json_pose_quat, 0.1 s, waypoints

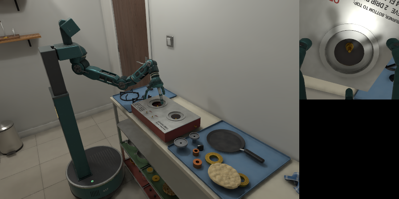R 478 -421 131, -1 -1 -100, 16 99 -1, 148, tips 0 -87 151, 75 44 151, -75 43 151. Base. Camera -194 -1537 789, 43 78 -46, 86 -51 -7
{"arm": {"position": [0.478, -0.421, 0.131], "rotation": [0.003, -0.081, -0.997, 0.005], "gripper": 0.148, "thumb": [0.000, -0.087, 0.151], "index": [0.075, 0.044, 0.151], "middle": [-0.075, 0.043, 0.151]}, "base": [0.000, 0.000, 0.000]}

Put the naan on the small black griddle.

{"arm": {"position": [0.478, -0.421, 0.160], "rotation": [0.007, -0.079, -0.997, 0.004], "index": [0.076, 0.043, 0.151], "middle": [-0.074, 0.043, 0.152]}}
